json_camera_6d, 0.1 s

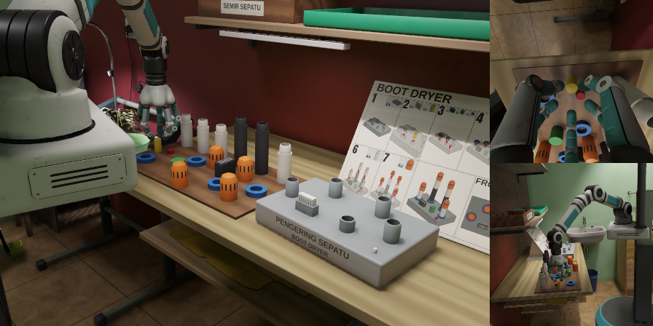R -258 -92 1361, -2 93 37, 98 9 -18, 47, tips 0 -32 146, 30 -10 147, 18 25 147, -19 26 146, -30 -10 147. Base. Camera 1254, 1 -93 -37
{"arm": {"position": [-0.258, -0.092, 1.361], "rotation": [0.205, -0.360, 0.910, 0.979, 0.091, -0.184], "gripper": 0.047, "thumb": [0.000, -0.032, 0.146], "index": [0.030, -0.010, 0.147], "middle": [0.018, 0.025, 0.147], "ring": [-0.019, 0.026, 0.146], "little": [-0.030, -0.010, 0.147]}, "base": [0.000, 0.000, 0.000]}

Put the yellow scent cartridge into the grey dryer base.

{"arm": {"position": [-0.261, -0.090, 1.365], "rotation": [0.204, -0.360, 0.910, 0.979, 0.091, -0.184], "gripper": 0.047, "thumb": [0.000, -0.032, 0.146], "index": [0.030, -0.010, 0.147], "middle": [0.018, 0.025, 0.147], "ring": [-0.019, 0.026, 0.146], "little": [-0.031, -0.010, 0.146]}, "base": [0.000, 0.000, 0.000]}
